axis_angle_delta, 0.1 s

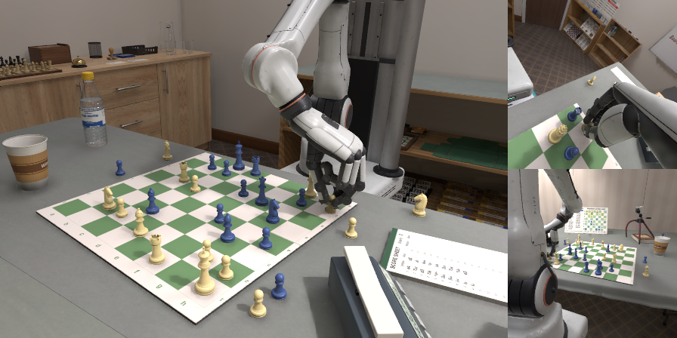R 403 213 41, -1 0 -100, -43 90 0, 2, tips 22 54 177, 34 77 178, 9 79 178, -14 57 91, -30 56 82. Base. Camera 1100 576 415, -71 -59 -38, -64 77 2

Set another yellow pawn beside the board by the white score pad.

position: -0.1 0.0 0.4; gripper: 0.0; thumb: 0.1 0.7 -0.2; index: -0.1 -0.6 -0.1; middle: 0.0 -0.4 -0.2; ring: 0.0 0.0 -0.4; little: 0.1 0.1 -0.4
base: 0.0 0.0 0.0
